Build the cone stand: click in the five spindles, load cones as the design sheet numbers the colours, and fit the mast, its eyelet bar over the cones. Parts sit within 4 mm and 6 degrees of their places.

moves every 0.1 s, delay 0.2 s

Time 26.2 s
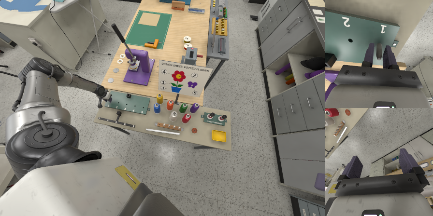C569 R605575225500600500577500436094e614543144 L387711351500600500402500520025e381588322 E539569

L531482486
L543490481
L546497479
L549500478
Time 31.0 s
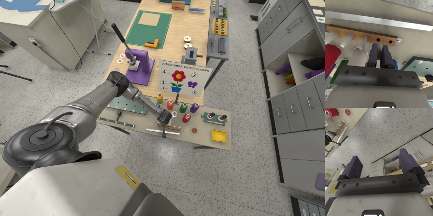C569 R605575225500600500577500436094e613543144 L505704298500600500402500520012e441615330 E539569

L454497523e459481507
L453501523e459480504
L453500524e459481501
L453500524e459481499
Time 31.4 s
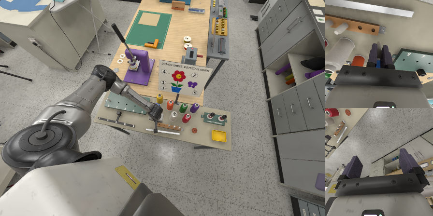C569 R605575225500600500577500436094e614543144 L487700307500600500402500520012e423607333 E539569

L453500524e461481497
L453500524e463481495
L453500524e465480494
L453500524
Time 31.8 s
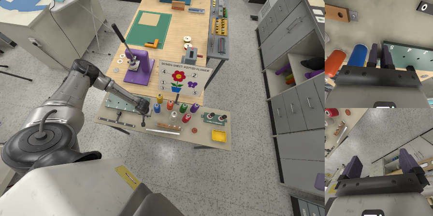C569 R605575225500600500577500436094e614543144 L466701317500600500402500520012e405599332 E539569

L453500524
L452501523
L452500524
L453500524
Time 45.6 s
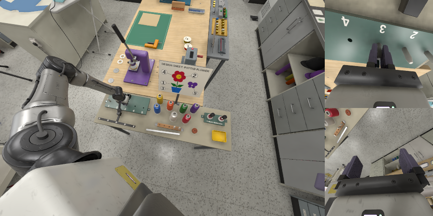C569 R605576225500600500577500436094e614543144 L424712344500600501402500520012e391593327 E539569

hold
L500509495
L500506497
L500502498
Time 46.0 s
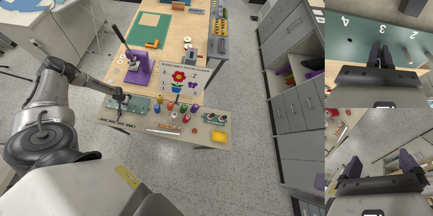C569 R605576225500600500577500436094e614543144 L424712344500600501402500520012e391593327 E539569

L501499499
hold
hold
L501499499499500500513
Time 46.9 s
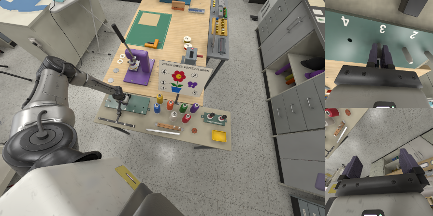C569 R605575225500600500577500436094e614543144 L424712344500600500402500520020e391593327 E539569

hold
hold
hold
hold
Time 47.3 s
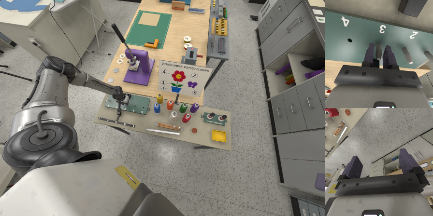C569 R605575225500600500577500436094e614543144 L424712344500600500402500520025e391593327 E539569

L501489500
L503478498
L516476492
L533483483
L546491478e515504508
L549497476e523510511
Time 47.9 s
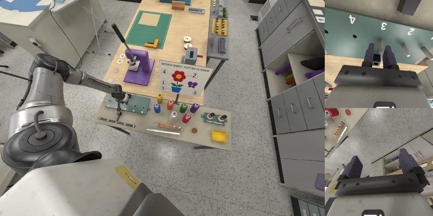C569 R605575225500600500577500436094e614543144 L429704341500600500402500520025e388589327 E539569

L549500475e526515510
L550501475e528517509
L550501475e531518508
L551500475e534519507
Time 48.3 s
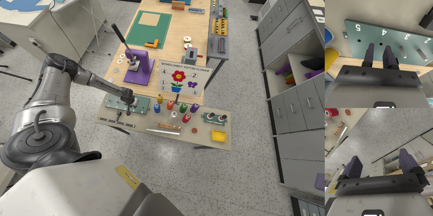C569 R605575225500600500577500436094e614543145 L450702331500600500402500520025e399594331 E539569

L550500475e536518506
L550500475e539518505
L550500475e540518503
L550500475e542518501
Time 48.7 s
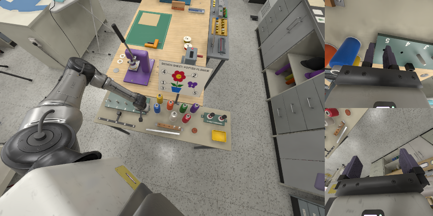C569 R605576225500600500577500436094e614543144 L471702320500600500402500520025e415602334 E539569

L549500475500501500500e543518498
L550500475e545517496
L550500475e546516494
L550500475e546515491
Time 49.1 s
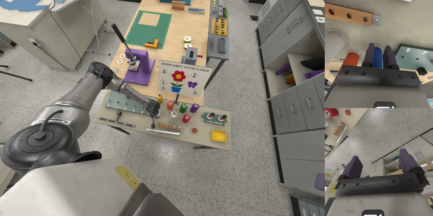C569 R605575225500600500577500436094e614543144 L493702309500600500402500521025e434610333 E539569

L550500475e546513488
L549502476e545513485
L541511479e540514483
L531520484
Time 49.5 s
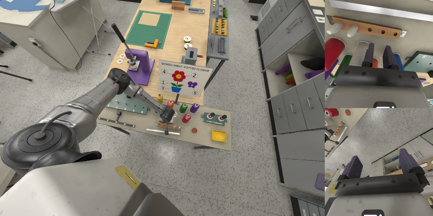C569 R605575225500600500577500436094e614543144 L515703298500600500402500521025e454616328 E539569

L517523492
L506520497
L499512501
L499504501
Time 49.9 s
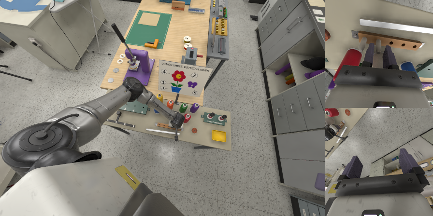C569 R605575225500600500577500436094e614543145 L526710293500600500402500521025e463622321 E539569

hold
hold
hold
L500500500500500500475
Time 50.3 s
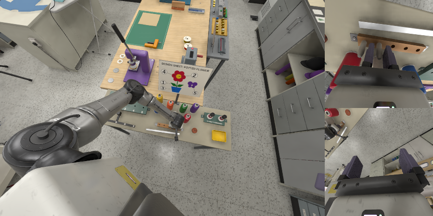C569 R605575225500600500577500436094e614543144 L526712293500600500402500521025e463623321 E539569

hold
hold
hold
hold
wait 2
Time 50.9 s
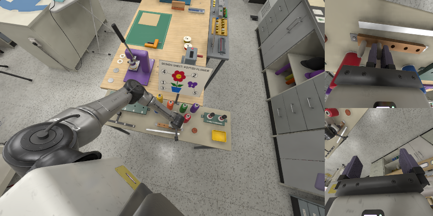C569 R605575225500600500577500436094e614543144 L526712293500600500402500521013e463623321 E539569

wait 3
L500494500
L500487500
L499480501
L495477503e493486512
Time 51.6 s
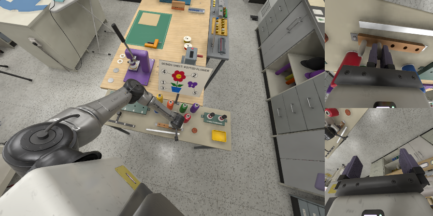C569 R605575225500600500577500436094e614543144 L526710293500600500402500521012e462622322 E539569

L481479511e481484517
L465486520e466484519
L454493525e456486517
L453498526e454486514
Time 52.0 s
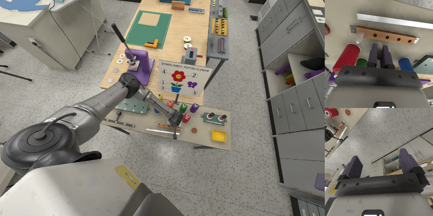C569 R605575225500600500577500436094e614543144 L518701297500600500402500521012e454615329 E539569

L452500526e455486511
L452500527e455484509
L452500528e455484506
L452501528e456483504
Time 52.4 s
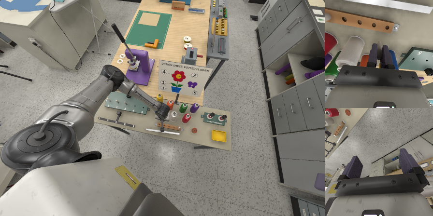C569 R605575225500600500577500436094e614543144 L497701309500600500402500521012e434609334 E539569

L451501527500500500500e458483501
L452500527e459482499
L452500527e461482497
L452500527e462482495
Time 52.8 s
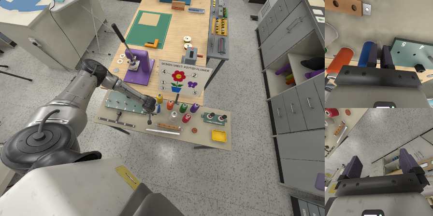C569 R605575225500600500577500436094e614543144 L477701321500600500402500521012e416602335 E539569

L451500527e466482494
L452500527e470482494
L454501526
L458504523
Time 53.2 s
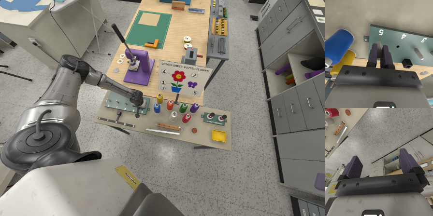C569 R605575225500600500577500436094e614543144 L456701333500600500402500521012e401594332 E539569

L471511516
L486515508
L497511502
L499504501
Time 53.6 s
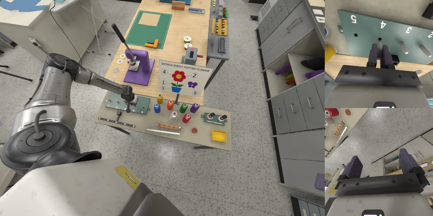C569 R605575225500600500577500436094e614543144 L443705340500600500402500521012e396593330 E539569

hold
hold
hold
hold
hold
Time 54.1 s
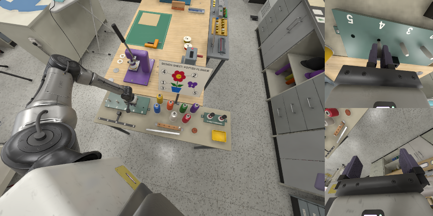C569 R605575225500600500577500436094e614543144 L442706340500600500402500521012e396593330 E539569

L501504500
L501509500
L501510500
L500508500
L500507501
L500507500
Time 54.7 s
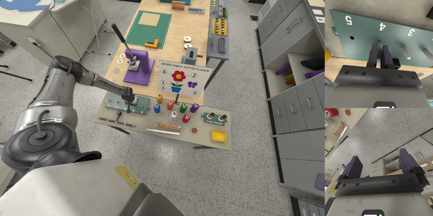C569 R605575225500600500577500436094e614543144 L443709340500600500402500521012e398596330 E539569

L500505500
hold
hold
hold
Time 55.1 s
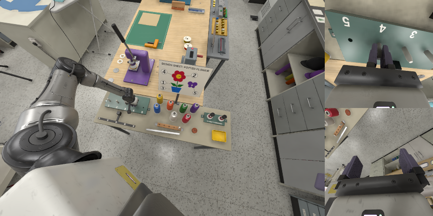C569 R605575225500600500577500436094e614543144 L443711340500600500402500521012e399597330 E539569

L500504498
L499507497
L499510495
L498512494
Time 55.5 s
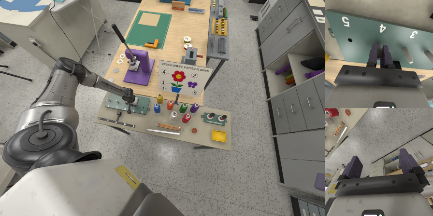C569 R605575225500600500577500436094e614543144 L443712340500600500402500521012e399597330 E539569

L498513494
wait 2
L499509495
L500506497
L500502499499500500500
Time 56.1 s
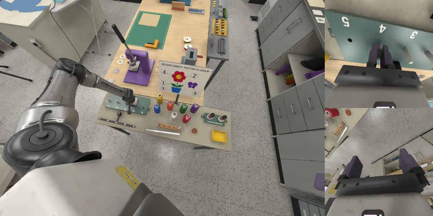C569 R605576225500600500577500436094e614543144 L443712340500600501402500521012e399598330 E539569

L500499500
Le502497502
hold
hold
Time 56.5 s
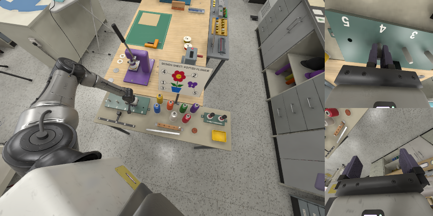C569 R605575225500600500577500436094e614543144 L443712340500600500402500520012e399597330 E539569

hold
L501499500500500500513
L501500500
hold
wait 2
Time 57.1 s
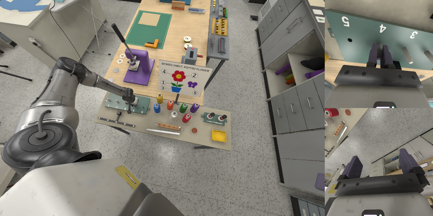C569 R605575225500600500577500436094e614543144 L443712340500600500402500520012e400597331 E539569

hold
hold
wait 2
L499489499
L501478497
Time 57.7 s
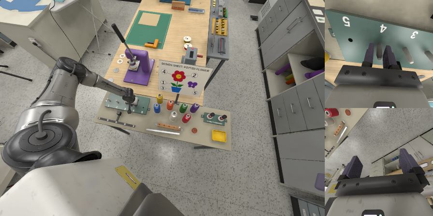C569 R605575225500600500577500436094e614543144 L443712340500600500402500520025e400597331 E539569

L508469491
L518468482
L531479476
L543493476e523509509
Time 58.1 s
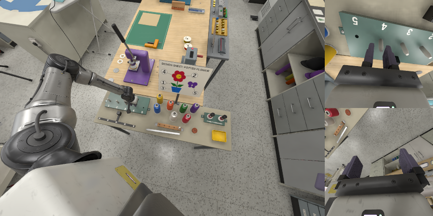C569 R605575225500600500577500436094e614543144 L446700336500600500402500520025e394591330 E539569

L549501475e534515511
L549502476
L548503476
L549503476
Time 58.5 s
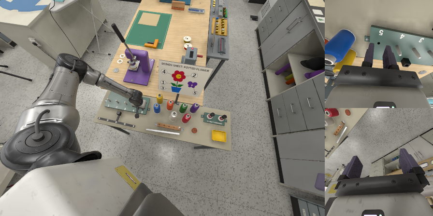C569 R605575225500600500577500436094e614543144 L466698325500600500402500520025e406597334 E539569

L548503476e542518504
L548503476e543517502
L548502477e544517499
L548503476e544517496
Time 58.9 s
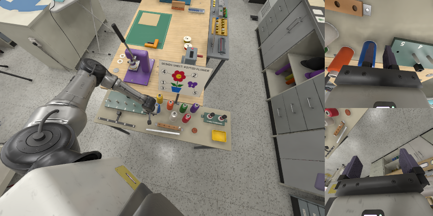C569 R605575225500600500577500436094e614543145 L487699315500600500402500520025e424605335 E539569

L548503476e545516493
L548503476e545515491
L549502476e545514489
L548502476e545513486
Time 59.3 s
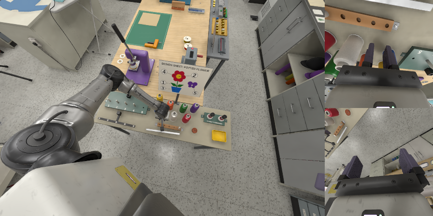C569 R605575225500600500577500436094e614543145 L508701305500600500402500520025e444612332 E539569

L548502477e545511483
L547504478e543511480
L539513481e537514478
L527523485e528516478
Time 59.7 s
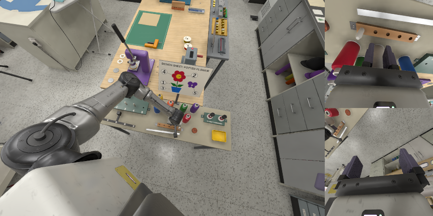C569 R605575225500600500577500436094e614543144 L528702295500600500402500520025e463617325 E539569

L513525492e516514482
L504520498
L500512501
hold
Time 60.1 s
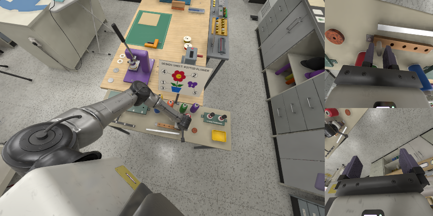C569 R605575225500600500577500436094e614543145 L536712291500600500402500520025e471623317 E539569

hold
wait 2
L500500500500500500475
hold
hold
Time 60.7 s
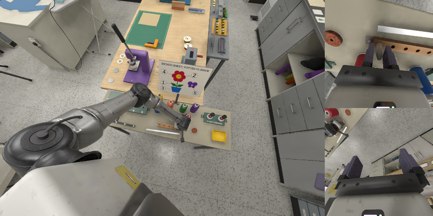C569 R605575225500600500577500436094e614543144 L536713291500600500402500520025e471623317 E539569

hold
hold
hold
hold
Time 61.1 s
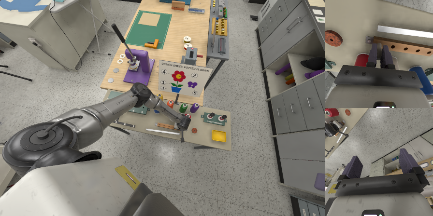C569 R605575225500600500577500436094e614543144 L536713291500600500402500520012e471624317 E539569

hold
L500494500
L500487500
L500481501
L496478502
L482480505
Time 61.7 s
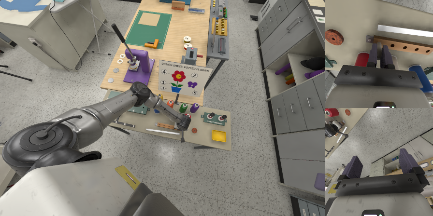C569 R605575225500600500577500436094e614543144 L536709291500600500402500520012e470621319 E539569

L466484509e471487521
L455491512e462488521
L451497513e457491517
L449501514e455492514
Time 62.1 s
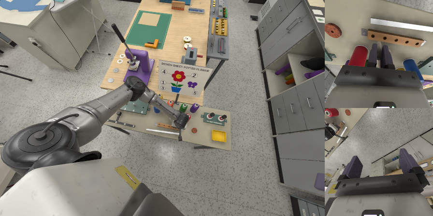C569 R605575225500600500577500436094e614543144 L526701293501600500402501520012e459616327 E539569

L450501516e455490512
L451500520e455488510
L453501523e456486508
L455501527e458484507
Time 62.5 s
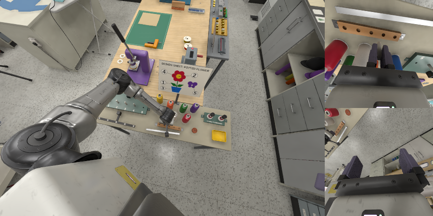C569 R605575225500600500577500436094e614543144 L504701300500600500402500520012e439612332 E539569

L457500531e460482505
L460500534e463482503
L462500536e466481502
L462500537e469481501
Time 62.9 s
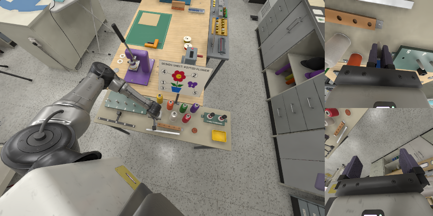C569 R605575225500600500577500436094e614543144 L485701312500600500402500520012e422605335 E539569

L463500537
L465502536
L469504532
L479510521
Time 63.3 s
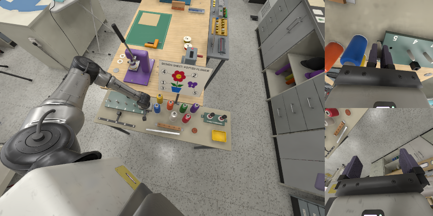C569 R605575225500600500577500436094e614543144 L469701328500600500402500520012e409597334 E539569

L490515510
L497511503
hold
hold
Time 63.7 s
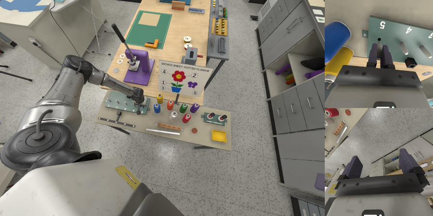C569 R605575225500600500577500436094e614543144 L461706336500600500402500520012e407598333 E539569

hold
hold
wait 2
L501505500
L501509500
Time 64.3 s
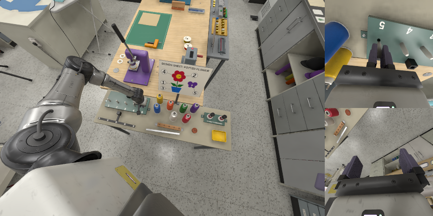C569 R605575225500600500577500436094e614543144 L461706336500600500402500520012e407598333 E539569

L501510499
L500508500
L500508500
L500508500e506503501
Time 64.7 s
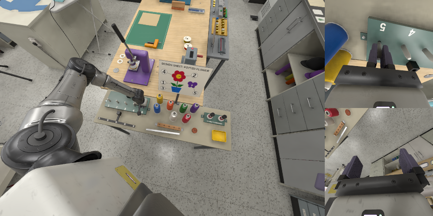C569 R605575225500600500577500436094e614543144 L461709336500600500402500520012e409600333 E539569

L500505500
hold
hold
L499504498
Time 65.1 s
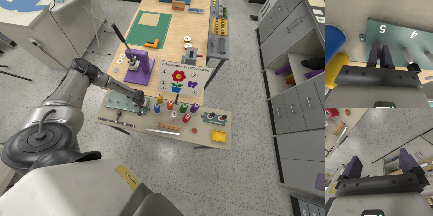C569 R605575225500600500577500436094e614543144 L461711336500600500402500520012e411601333 E539569

L498508496
L497511495
L497513494
L497514494
hold
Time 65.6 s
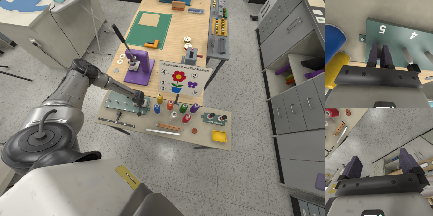C569 R605575225500600500577500436094e614543144 L461712336501600501402500520012e410602333 E539569

hold
L498510495
L499506497
L500503498
L501500500
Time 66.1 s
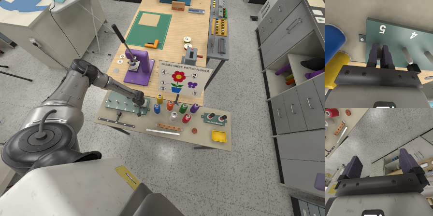C569 R605575225500600500577500436094e614543144 L461712336500600501402500520012e410602333 E539569

L501499500
hold
hold
L501500500500500500513
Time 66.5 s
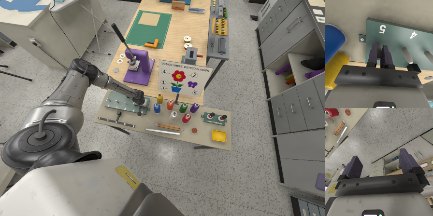C569 R605575225500600500577500436094e614543144 L461712336500600500402500520012e410602333 E539569

hold
hold
hold
hold
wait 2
